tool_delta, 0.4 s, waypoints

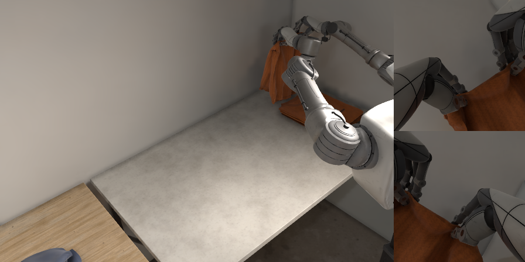R 426 826 1869, -56 68 46, -49 -73 48, 1, tips 16 36 135, 26 54 136, 2 54 135, -12 51 131. L 332 826 1790, -35 68 64, 39 73 -57, 0, tips 17 -38 135, 26 -54 136, 5 -56 137, -11 -51 131. Base. Camera 1195, -5 60 80, 100 8 0

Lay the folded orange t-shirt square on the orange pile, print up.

R519360447509501501499t506544477i493476488m503488494r500500500 L515640447491501499499t506458478i493524487m500515491r500500500 B500500500
